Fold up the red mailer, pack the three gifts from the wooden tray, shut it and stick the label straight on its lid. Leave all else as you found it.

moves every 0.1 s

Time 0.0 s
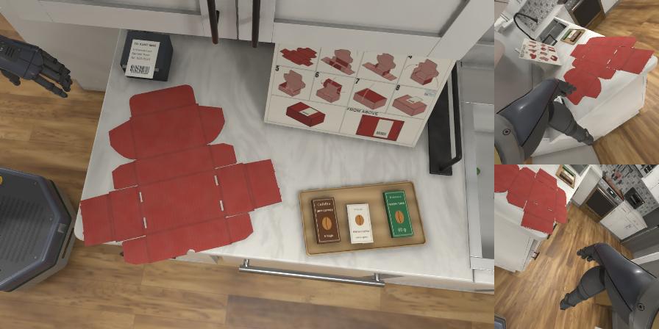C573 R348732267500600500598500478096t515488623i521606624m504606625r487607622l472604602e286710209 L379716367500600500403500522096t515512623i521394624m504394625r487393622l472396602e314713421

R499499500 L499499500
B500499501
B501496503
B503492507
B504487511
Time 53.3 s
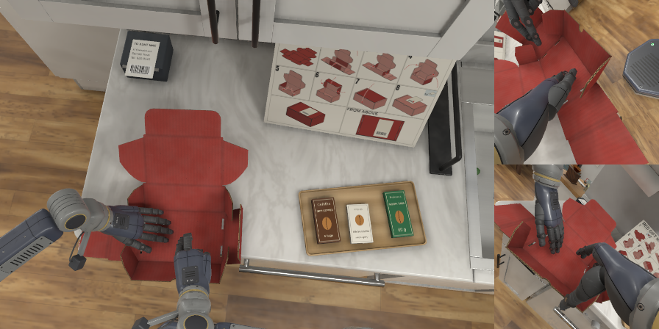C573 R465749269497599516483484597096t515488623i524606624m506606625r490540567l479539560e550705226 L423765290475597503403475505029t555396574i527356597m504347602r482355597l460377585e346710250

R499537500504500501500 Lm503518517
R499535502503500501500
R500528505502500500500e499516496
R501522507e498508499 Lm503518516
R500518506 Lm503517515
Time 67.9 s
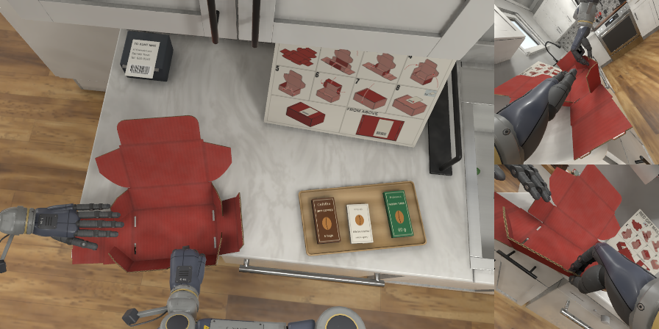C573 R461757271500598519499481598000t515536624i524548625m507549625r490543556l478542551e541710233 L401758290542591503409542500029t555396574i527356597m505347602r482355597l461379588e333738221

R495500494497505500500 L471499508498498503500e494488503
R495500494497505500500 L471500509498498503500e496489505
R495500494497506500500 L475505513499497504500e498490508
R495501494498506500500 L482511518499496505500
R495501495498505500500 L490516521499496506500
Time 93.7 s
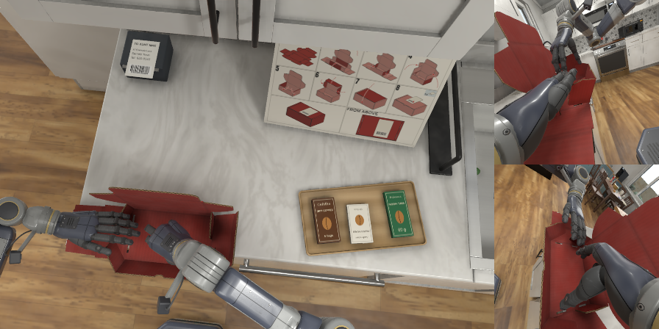C573 R454746277500600500420500561096t515488623i524606624m506606625r490541566l479539559e539725229 L412764280549581467413549490030t555396574i527356597m504347602r482355597l460377585e341743226

R499495492500519500500
R498496492500519500500
R498497492500519500500 Ll497505505
R499498492499519500500
R501498492499519500500e495494507
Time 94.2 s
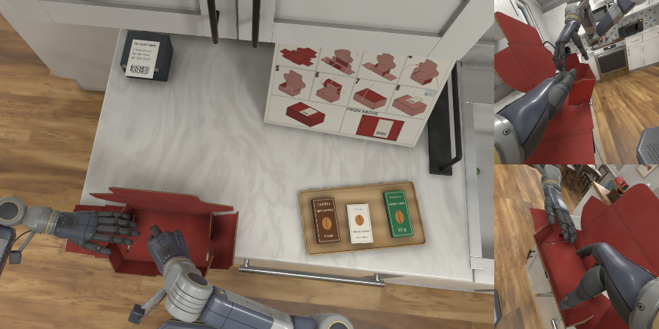C573 R453744273500600500447500585096t515488623i524606624m506606625r490541566l479539559e538724231 L412764280549581467413549490030t555396574i527356597m504347602r482355597l460377585e341743226

R502499492499519500500e495493507
R503500492499519499500
R504502492499519499500 Ll498504504
R504506492500518500500
R504512493499517500500
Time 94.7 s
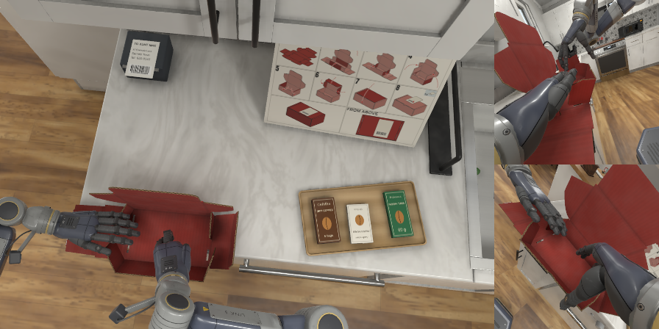C573 R455746269500600499480501598096t515488623i524606624m506606625r490541566l479539559e534723235 L412764280549581467413549490030t555396574i527356597m504347602r482355597l460377585e341743226

R503524494499512500500
R502535497500506499500e501516492
R501536499e504515489
R501531499e504514489
R501524499e503511491
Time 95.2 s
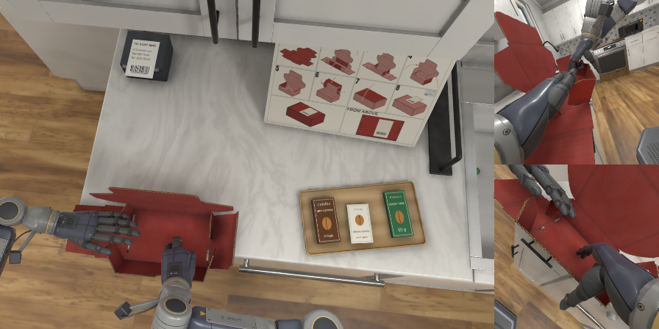C573 R456763268501600499489501599096t515488623i524606624m506606625r490541566l479539559e534730231 L412764280549581467413549490030t555396574i527356597m504347602r482355597l460377585e341742226

R500518500e502509493 Ll497504504
R500510500e501505496 L500504499
Re501502498
R500505499m501501501 Ll498504504
hold
R500505499497500500500t500504501i500493501m501494501
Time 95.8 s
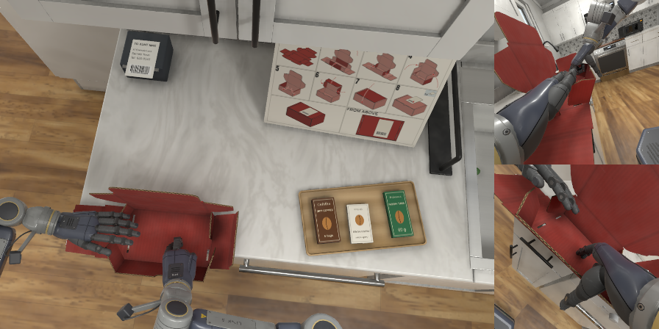C573 R456765268500600501489499599096t515488623i524606624m506605624r490541566l479539559e535732229 L412764280549581467413549490030t555396574i527356597m504347602r482355597l459377585e341742226

R501504501496500500500t500511501i500484501m501486501
R501503503495500500500t500511501 Ll499504504
R501503502495500500500t500512500i500495500m500486501
R500504501495500500500t500501500m499498501
R500504500494500499500t500504501i500498500m499496501
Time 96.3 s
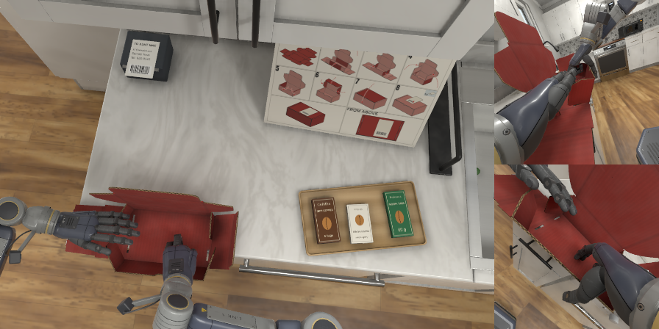C573 R456765270500600498489502599078t515502624i524591625m507599624r490541566l479539559e534732230 L412764280549581467413549490030t555396574i527356597m504347602r482355597l460378585e341742226

R500504501494499499500t500508501i500496500m500494501r500500497l500500497
R500504503t500513501i500494500m500492501l501500497 Ll498504504
R500504503495500499500i500495501r500500497
R500504502494500499500t501511499i500492500m500490500r500500497l501501498
R501504501494500500500t501509499i500492500m500491500l500500498 Ll498504505
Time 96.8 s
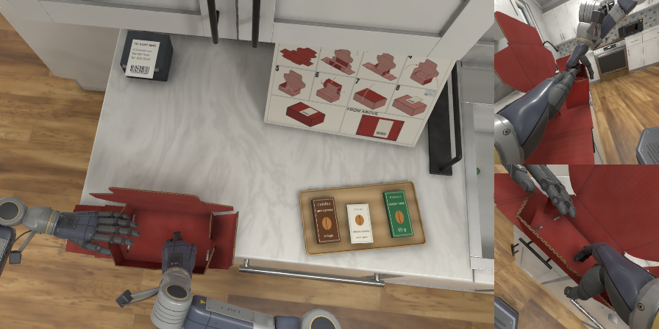C573 R456764272501600493489507599062t515513625i524585626m506593625r490540562l479539556e533731231 L412764280549581467413549490030t555396574i527356597m504347602r482355597l460378585e341742226

R501505501495500500500t500505499m500492500r500500497l500500498
R500505501495500499500t500502499i500492499m500493500r500500497l500500498 Ll498504505
R500504500495500499500i500492500l500501498
R500504499495500499500t500499500r500501499 Ll498506506
Rm500497501l500501500 Ll498507507
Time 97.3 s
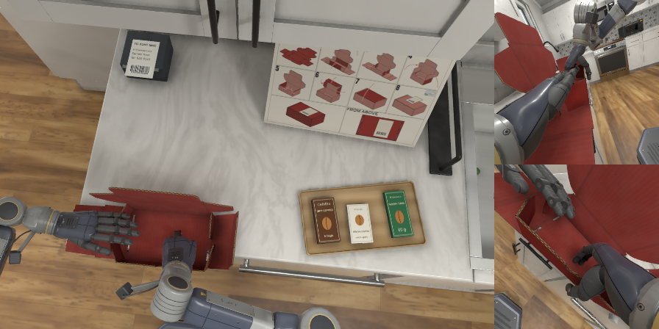C573 R456764273501599489489511599049t516517624i524580625m506583624r490541559l479540553e532730232 L412764280549581468413549490030t555396574i527356597m504347602r482355597l460376585e341742226

Rr500501502l500500502
Rt500499500r500500503 Ll498504504
Rl501499503
Rt500499500i500497500r500500502l500500502
R501504499495499499500t500498500i500499500m500501500r500500502l500500502
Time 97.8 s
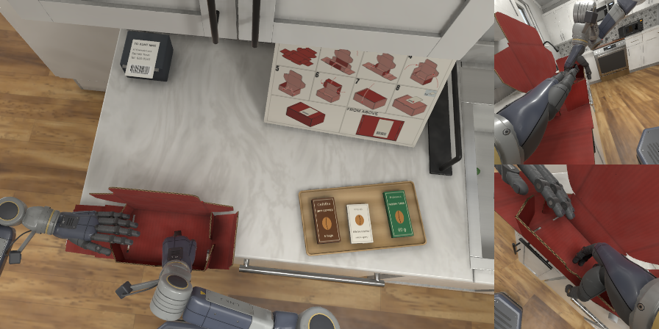C573 R456764273501599489489511599051t515515624i524579625m506582625r490541562l479540556e532730233 L412764280549581467413549490030t555396574i527356597m504347602r482355597l460377585e341742226

R501504500493499499500t500496500i500503500m500502500l500500502 Ll498504504
R501503501492500500500t500494500i500505500m500503500r500500502
R501503502492500500500i500506501m500504501r500500502l500500502
R501503504492500500500t499497500i500507500m500504501 Ll498504504
R501503504493500500500t499498500i500508500m500505501r500500502l500500501
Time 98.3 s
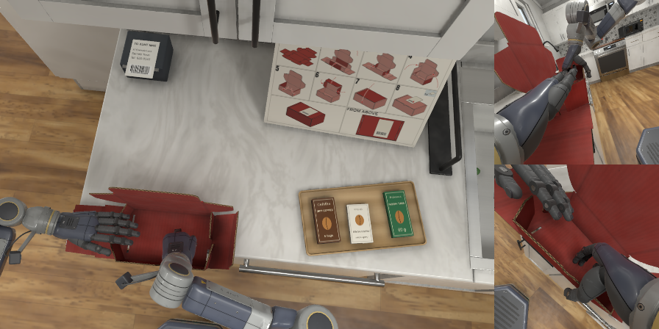C573 R455763274500598479489521597057t515508624i524579625m506581624r490541565l478540559e530729234 L412764280549581467413549490030t555396574i527356597m504347602r482355597l460377585e341742226

R501504503495500500500i500510500m500506501r500499501
Rt500500501i500512501m500507502l501499501
R501504501i500513501m500508502
Ri500514500m500509502
Rt500501500i501503501m501500502
